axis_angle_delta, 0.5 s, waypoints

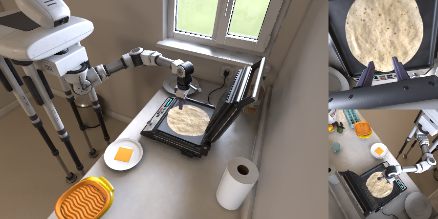R 789 178 165, 0 1 -100, 6 -100 -1, 44. Camera 1064 -603 880, -33 66 -68, 89 45 1

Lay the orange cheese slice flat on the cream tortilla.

position: -8.8 -16.9 0.0; rotation: -0.09 0.00 1.00 5.4; gripper: 4.1
